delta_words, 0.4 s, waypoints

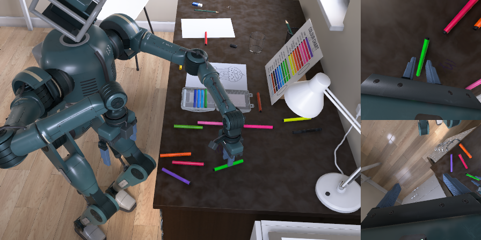R -174 873 774, -1 100 0, 55 1 83, 110. L 189 1139 957, 0 100 0, -36 0 93, 27. Base. Camera 1937, 0 70 72, 100 -1 0

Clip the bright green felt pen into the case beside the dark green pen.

R right 0 tipright 1 L left 7 down 31 away 2 tipaway 0 B499500500
